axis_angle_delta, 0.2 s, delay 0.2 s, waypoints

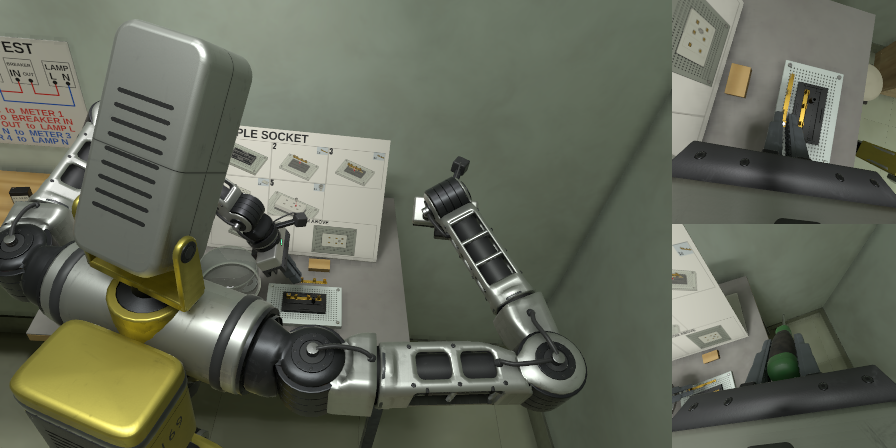R 509 -318 256, 64 -1 -77, 16 -98 14, 29. L 421 -43 58, 17 -47 -87, -94 -34 -1, 6. Base. Camera -283 -329 925, 71 21 -68, 35 -93 8

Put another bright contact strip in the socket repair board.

right position: 0.0 0.0 -0.1; rotation: -0.70 -0.70 -0.13 0.1; gripper: 0.0
left position: -5.1 -0.6 0.4; rotation: 0.28 0.88 0.38 0.5; gripper: 0.0
base: 0.0 0.0 0.0
